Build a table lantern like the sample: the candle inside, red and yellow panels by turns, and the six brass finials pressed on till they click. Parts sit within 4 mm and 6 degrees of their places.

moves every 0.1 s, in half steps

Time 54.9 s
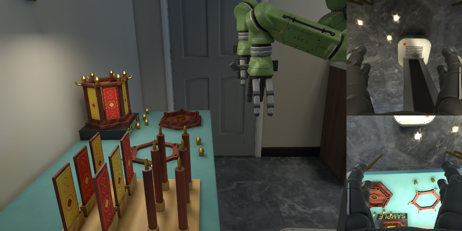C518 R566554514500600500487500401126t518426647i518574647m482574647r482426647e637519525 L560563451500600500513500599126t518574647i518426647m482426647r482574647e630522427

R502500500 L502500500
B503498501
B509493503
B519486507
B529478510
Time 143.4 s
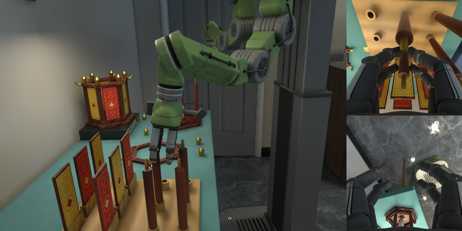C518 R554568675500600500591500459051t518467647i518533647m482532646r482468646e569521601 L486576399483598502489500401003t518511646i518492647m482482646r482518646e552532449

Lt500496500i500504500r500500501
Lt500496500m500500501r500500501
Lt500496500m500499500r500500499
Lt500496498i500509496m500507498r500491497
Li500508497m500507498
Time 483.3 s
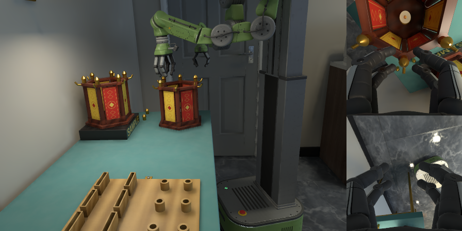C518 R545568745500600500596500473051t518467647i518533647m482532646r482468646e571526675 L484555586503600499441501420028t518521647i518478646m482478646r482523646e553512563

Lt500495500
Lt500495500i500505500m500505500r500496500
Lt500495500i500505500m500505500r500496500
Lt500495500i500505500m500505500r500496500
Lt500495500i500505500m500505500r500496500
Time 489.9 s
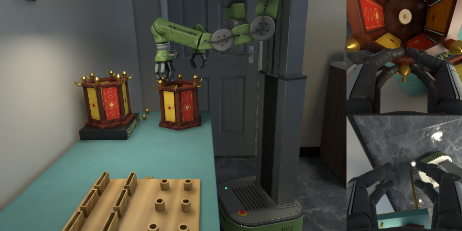C518 R537571734499600500595500468038t518474647i518527647m482526646r482473646e570529668 L484563586503600499441501420007t518513643i518491642m482486646r482516646e554517563

R422522392498512502500t500501500i500498500m500499500r500502500 Lm500489501r500509501
R422522392496514501500r500500501 Lt500507502m500489501r500509501
R422522390496514501500t500502500i500498500m500499500r500501500 Lt500501501i500497501m500495501r500504501
R422522390496514501500r500502500 Lm500499500r500501500
R422522390497514504500m500498500 Lt500498500i500501500
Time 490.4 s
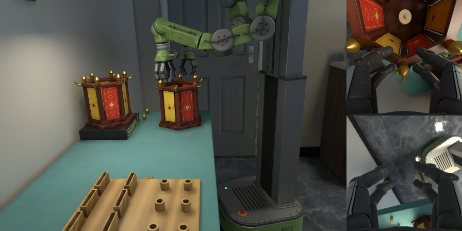C518 R517577706499600498590500457033t518475647i518525647m482525646r482474647e571535656 L484563586503600499441501420038t518527646i518473647m482475647r482524647e554517563

R424522391497514504500t500501500i500498500r500502500
R423524388495512503500i500499500m500499500r500501500 Li500502499
R425524389495512503500i500500501 Lt500499500
R425522389497514504500i500501500
R427520385497514504500 Li500501500
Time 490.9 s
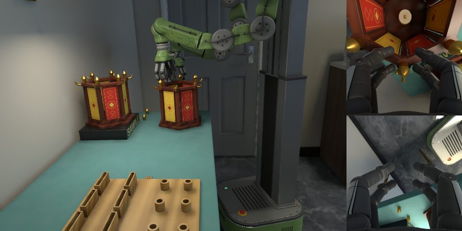C518 R497583678498600497585500447032t518476647i518524647m482523646r482476646e567540651 L484563586503600499441501420034t518525646i518475646m482475647r482524647e554517563

R430518384495514503500 Lt500499500
R432518382495514503500
R432520382497514504500 L502496498
R431524386497512504500 L502484498
R427526387497512504500 L502466498
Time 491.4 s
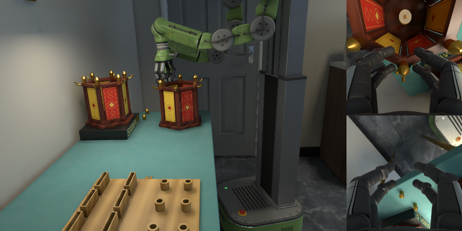C518 R479589649496600495578500437032t518476647i518524647m482523646r482476646e557542647 L484562586503600499441501420033t518524646i518476646m482475647r482524647e554517563

R425526389497514504500 L506446493500498500500
R427526387497514504500e461494482 L508436481500494500500e504450493
R434520382495514505500 L517450455502488502500e519456477
R442512376495514503500 L526472424504480503500e538478463
R449506371495514505500 L535490397503472505500
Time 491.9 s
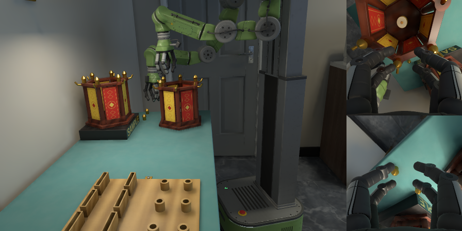C518 R461596619494600494569500428032t518476647i518524647m482523646r482476646e541538638 L487550577502600500447501415033t518524646i518476646m482475647r482524647e558508559

R460510376497514505500 L539500381501468504500
R471520400497512505500 L540508375501466504500
R483530433497508504500 L539516377500466502500
R492526468 L539520381498466500500
R496514491498502502500 L538522383498466498500
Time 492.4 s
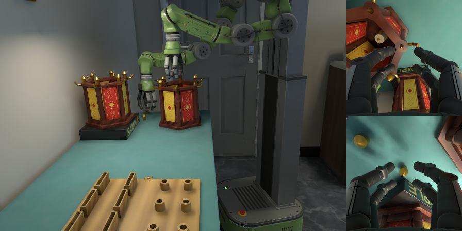C518 R454602597491599493563501422032t518476647i518524647m482523646r482476646e532533628 L496552546498600502474501403033t518524646i518476646m482475647r482524647e571513548

L542524384498466498500
L548530385496466497500
L553540390496468497500
L554548395498468498500
L551548402498470498500
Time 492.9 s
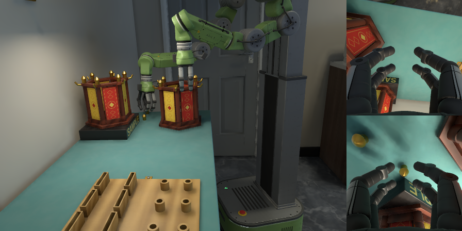C518 R454602597491599493563500422032t518476647i518524647m482523646r482476646e532533628 L508561517499600501504501400033t518524646i518476646m482475647r482524647e579519542

L545540411498474498500
L532528433498480500500
L521516459498486500500
L510506482
L505502495
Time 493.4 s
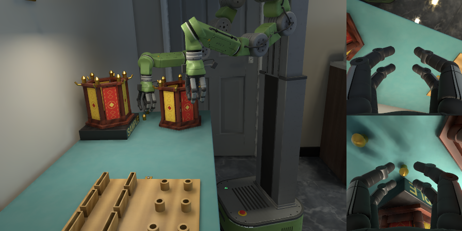C518 R454602597491599493563500422032t518476647i518524647m482523646r482476646e532533628 L515568502500600501520501402033t518524646i518476646m482475647r482524647e581523539

hold
hold
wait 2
L502498502
L501498504
hold
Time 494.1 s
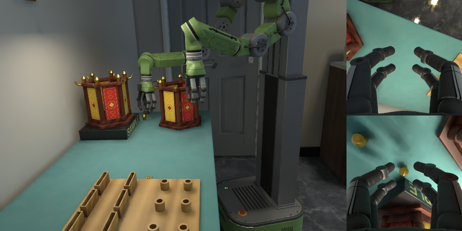C518 R454602597491599493563500422032t518476647i518524647m482523646r482476646e532533628 L515568502500600500519500402033t518524646i518476646m482475647r482524647e581523539

hold
hold
R502508502
R502522502
R504538503
R504546503
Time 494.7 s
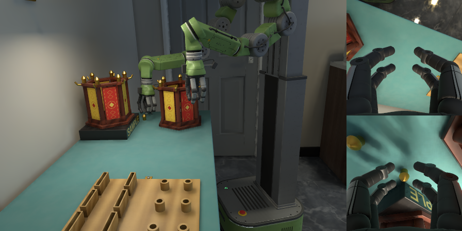C518 R454608597491599493563500422032t518476647i518524647m482523646r482476646e532533628 L515568502500600500519500402033t518524646i518476646m482475647r482524647e581523539

R504542503
R502528502
R504514501
R504504501500500502500
R502498500
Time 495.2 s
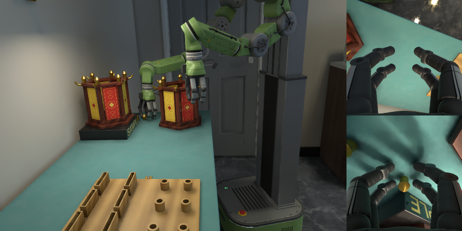C518 R454614597490599493563500422032t518476647i518524646m482523646r482476646e531532627 L515568502500600500519500402033t518524646i518476646m482475647r482524647e581523539

Rt500503500i500498500m500498500r500503500
Rt500505500i500496500m500496500r500505500
Rt500505500m500496500
Rt500505500i500496500m500496500r500505500
Rt500505500i500496500m500496500r500505500
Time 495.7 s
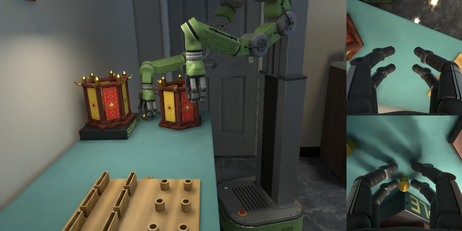C518 R454614597490599493563500422021t518483647i518520646m482519646r482481647e531532627 L515568502500600500519500402033t518524646i518476646m482475647r482524647e581523539

Rt500505500i500496500m500496500r500505500
Rt500505500i500496500m500496500r500505500
Rt500505500i500496500m500500501r500501500
Rt500505500i500496500m500501500r500499500
Rt500505500i500496500
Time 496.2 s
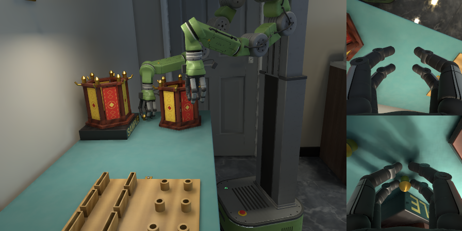C518 R454614597490599493563500422008t518490647i518514646m482518647r482483647e531532627 L515568502500600500519500402033t518524646i518476646m482475647r482524647e581523539

Rt500505500i500496500m500500499
Rt500505500i500496500
Ri500496500r500501500
Ri500496500
Ri500495500
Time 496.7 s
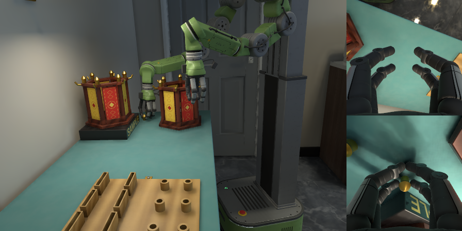C518 R454614597490599493563500422000t518495647i518510647m482518646r482483647e531532627 L515568502500600500519500402033t518524646i518476646m482475647r482524647e581523539

Ri500495500
Ri500498499m500499500r500503499
Rt500506497i500493496m500492498r500509497
R502496502t500510495i500487493m500486495r500515494
R502480502t500512494i500484492m500483494r500517493
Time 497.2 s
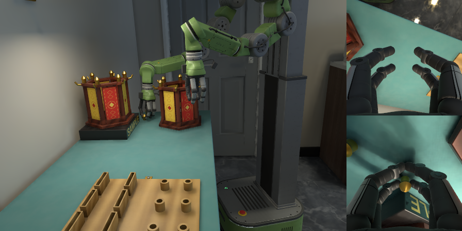C518 R454613597490599493563500422000t518496646i518508646m482517646r482486646e531533627 L515568502500600500519500402033t518524646i518476646m482475647r482524647e581523539

R502462502
R502454500m500485494
R502456500
R502472500
hold
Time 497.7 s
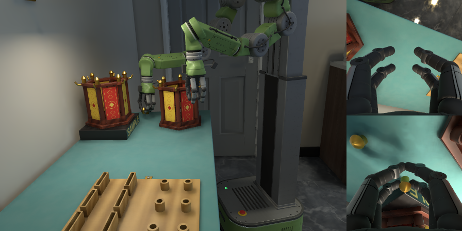C518 R454604597490599493563501422000t518497646i518508646m482516646r482486646e533533628 L515568502500600500519500402033t518524646i518476646m482475647r482524647e581523539

Rt500504498i500493497m500494498r500506498
Rt500502499i500497499m500497499r500503499
Rt500501499
Ri500497499
R504494501
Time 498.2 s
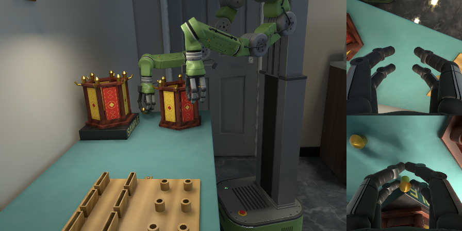C518 R454604597490599493563500422000t518495646i518508646m482517646r482485646e533533628 L515568502500600500519500402033t518524646i518476646m482475647r482524647e581523539

R500480500
R496462497500496500500
R482438488502488498500
R477418475503482495500
R492400462503480496500
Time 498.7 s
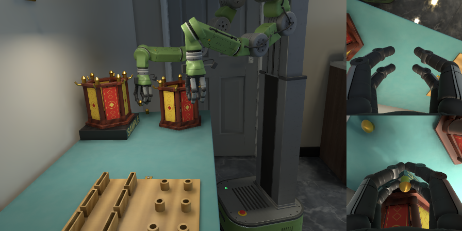C518 R451590593493599493569500428000t518495646i518508646m482517646r482485646e528529626 L515568502500600500519500402033t518524646i518476646m482475647r482524647e581523539

R520396453500480500500
R545396452500478502500
R555390452498476502500
R561388453498472500500
R563392454498468500500
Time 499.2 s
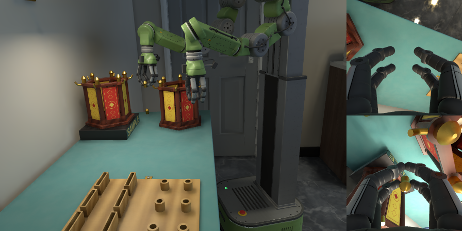C518 R462562580492599490583501445000t518495646i518508646m482517646r482485646e532525621 L515568502500600500519500402033t518524646i518476646m482475647r482524647e581523539

R572406449498466500500
R583426443498466500500
R596458438498464500500
R604486431500464498500
R604504429500464498500
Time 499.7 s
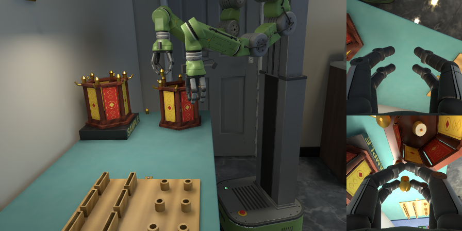C518 R485550564495599487596501473000t518495646i518508646m482517646r482485646e541522616 L515568502500600500519500402033t518524646i518476646m482475647r482524647e581523539

R593510433500466498500
R569522453500476498500
R540534473500486498500
R518528489498494500500
R506514499
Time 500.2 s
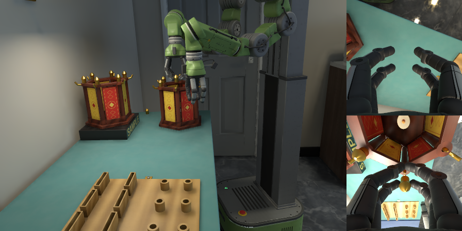C518 R497556555498599487599501488000t518495646i518508646m482517646r482485646e548526613 L515568502500600500519500402033t518524646i518476646m482475647r482524647e581523539

R502504502
hold
hold
hold
hold
hold
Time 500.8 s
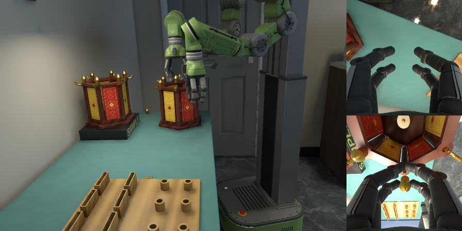C518 R497556555498599487599501488000t518495646i518508646m482517646r482485646e548526613 L515568502500600500519500402033t518524646i518476646m482475647r482524647e581523539

R501498504
R501498506
hold
hold
hold
R504504503
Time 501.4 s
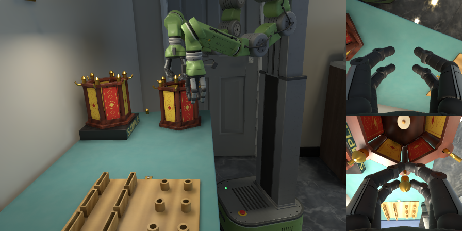C518 R497556555498599487599501488000t518495646i518508646m482517646r482485646e548526613 L515568502500600500519500402033t518524646i518476646m482475647r482524647e581523539

R503510505
R503514505
R501514504e503500505 Le498502500
R502512502
R503512505
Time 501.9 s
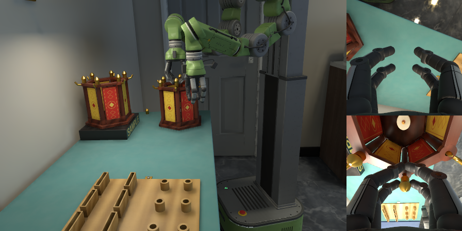C518 R497560555498599487599501488000t518495646i518508646m482517646r482485646e549527614 L515568502500600500519500402033t518524646i518476646m482475647r482524647e581523539

R503516505
R502518502
hold
R502502502
hold
hold
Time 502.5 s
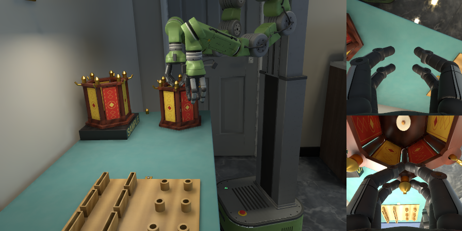C518 R498563555498599487599501488000t518495646i518508646m482517646r482485646e550529615 L515568502500600500519500402033t518524646i518476646m482475647r482524647e581523539

hold
Rt500497499i500502499m500499499r500501499
Rt500488500i500510500m500503500r500496500
Rt500482500i500515500m500506500r500492500
Rt500484501i500514501m500506501r500492501
Rm500504501
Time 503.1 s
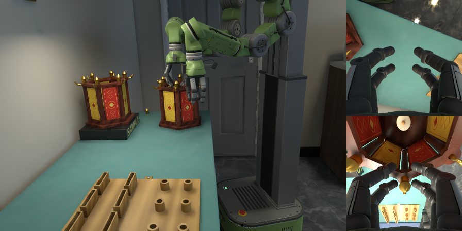C518 R498563555498599487599501488028t518478646i518522646m482522646r482478647e550529615 L515568502500600500519500402033t518524646i518476646m482475647r482524647e581523539

Rt500497500r500498500
Rt500501500i500501500
R502496502t500501500
R502484502i500499500
R504472503
R504464503
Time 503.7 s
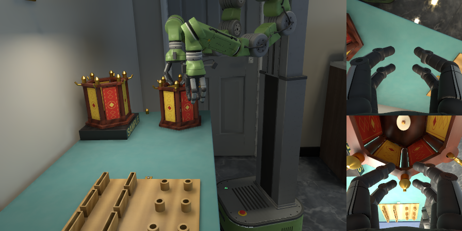C518 R498560555498599487599501488030t518477646i518523647m482523647r482477646e550528614 L515568502500600500519500402033t518524646i518476646m482475647r482524647e581523539

R505466503
R504476501
hold
hold
Rt500503500i500497500m500496500r500502500
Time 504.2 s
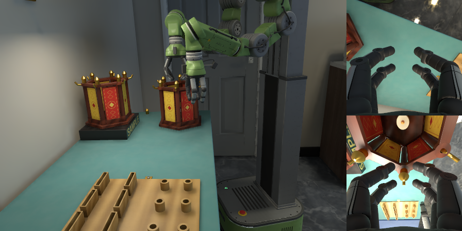C518 R498555555498599487599501488030t518477646i518523646m482523647r482477646e549525614 L515568502500600500519500402033t518524646i518476646m482475647r482524647e581523539

Rt500505500i500495500m500494500r500504500
Rr500504500
Rt500505500i500495500m500494500r500504500
Rt500505500i500495500m500494500r500504500
Rt500505500i500495500m500494500r500504500
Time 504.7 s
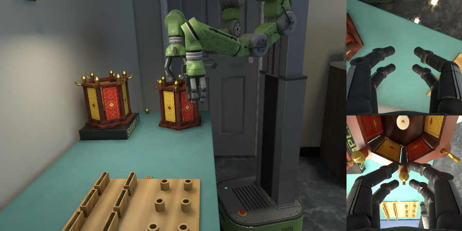C518 R498555555498599487599501488016t518484646i518517647m482516647r482482646e549525614 L515568502500600500519500402033t518524646i518476646m482475647r482524647e581523539

Rt500505500i500495500m500494499r500504500
Rt500505500i500495500m500494499r500504500
Rt500505500i500495500m500494500r500505500
Rt500505500i500495500
Rt500505500i500495500m500495500r500505500
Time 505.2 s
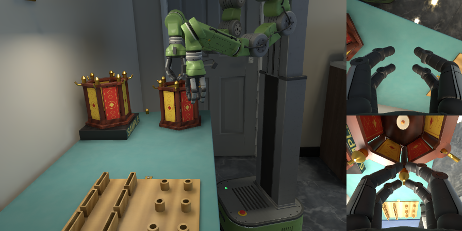C518 R498555555498599487599501488002t518492647i518510647m482508647r482488646e549525614 L515568502500600500519500402033t518524646i518476646m482475647r482524647e581523539

Rt500504500i500495500r500505500
R501500504i500496500r500505500
R502506502r500505500
R502512502t500504498i500495497m500495498r500504498
R502518500t500505498i500493497m500493498r500505498
